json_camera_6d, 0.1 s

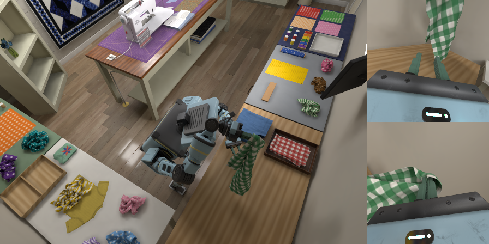R 335 79 969, 93 32 -19, 1 -53 -85, 2. L 388 234 1462, 22 81 -54, -97 22 -6, 33. Base. Camera 1576, -8 -56 -82
{"right": {"position": [0.335, 0.079, 0.969], "rotation": [0.371, -0.784, 0.497, 0.010, -0.532, -0.847], "gripper": 0.002}, "left": {"position": [0.388, 0.234, 1.462], "rotation": [-0.073, -0.539, -0.839, -0.973, 0.223, -0.059], "gripper": 0.033}, "base": [0.000, 0.000, 0.000]}

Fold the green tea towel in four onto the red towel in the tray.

{"right": {"position": [0.335, 0.079, 0.968], "rotation": [0.371, -0.784, 0.498, 0.009, -0.533, -0.846], "gripper": 0.001}, "left": {"position": [0.396, 0.253, 1.449], "rotation": [-0.072, -0.539, -0.839, -0.973, 0.222, -0.060], "gripper": 0.030}, "base": [0.000, 0.000, 0.000]}
